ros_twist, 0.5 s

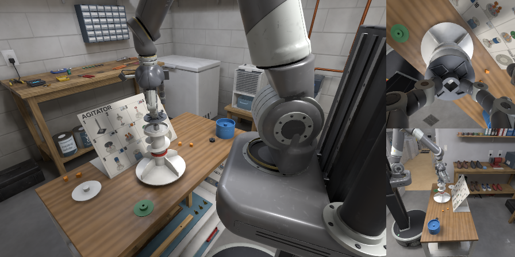R 484 -166 298, 2 -5 -100, 45 -89 5, 23, tips 0 -24 175, 30 95 176, 0 22 178, -30 95 176. Base. Camera 104 422 605, 31 -81 -49, -94 -35 -1

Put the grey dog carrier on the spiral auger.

twist: {linear: {x: 0.000, y: 0.000, z: -0.053}, angular: {x: -0.01, y: -0.01, z: 0.00}}
gripper: {position: 0.008}
thumb: {thumb_x: 0.000, thumb_y: 0.000, thumb_z: 0.000}
index: {index_x: 0.000, index_y: 0.000, index_z: 0.000}
middle: {middle_x: 0.000, middle_y: 0.000, middle_z: 0.000}
ring: {ring_x: 0.000, ring_y: 0.000, ring_z: 0.000}
cmd_vel: {linear: {x: 0.000, y: 0.000}, angular: {z: 0.000}}
